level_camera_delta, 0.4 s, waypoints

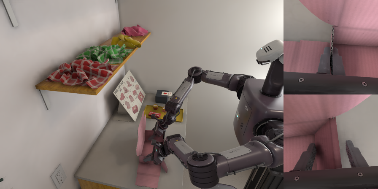R 23 875 869, -58 81 13, 23 0 97, 56. L -16 870 671, -73 67 15, 20 0 98, 2. Base. Camera 911, -2 53 85, 100 5 0

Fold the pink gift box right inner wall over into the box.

R499506507500500500499 L501504500500501500498 B500500500
